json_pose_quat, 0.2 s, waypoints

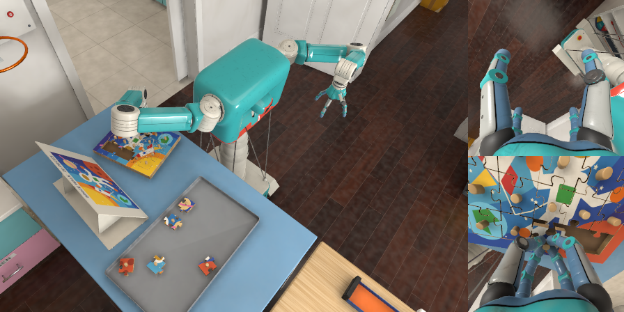R -259 -367 60, -1 1 -100, -95 30 1, 7, tips 0 -10 123, 10 0 123, 0 10 124, -10 0 123. L 368 205 211, 0 0 -100, 0 -100 0, 126, tips 0 73 123, 73 0 123, 0 -73 123, -73 0 123. Base. Camera 677 -901 1277, -35 46 -82, 76 65 5
{"right": {"position": [-0.259, -0.367, 0.060], "rotation": [0.003, 0.592, -0.806, -0.006], "gripper": 0.007, "thumb": [0.000, -0.010, 0.123], "index": [0.010, 0.000, 0.123], "middle": [0.000, 0.010, 0.124], "ring": [-0.010, 0.000, 0.123]}, "left": {"position": [0.368, 0.205, 0.211], "rotation": [0.000, -1.000, 0.000, 0.001], "gripper": 0.126, "thumb": [0.000, 0.073, 0.123], "index": [0.073, 0.000, 0.123], "middle": [0.000, -0.073, 0.123], "ring": [-0.073, 0.000, 0.123]}, "base": [0.000, 0.000, 0.000]}

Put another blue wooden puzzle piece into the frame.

{"right": {"position": [-0.259, -0.367, 0.051], "rotation": [0.004, 0.592, -0.806, -0.006], "gripper": 0.000, "thumb": [0.000, -0.002, 0.119], "index": [-0.003, 0.000, 0.116], "middle": [0.000, -0.003, 0.116], "ring": [0.001, 0.000, 0.117]}}
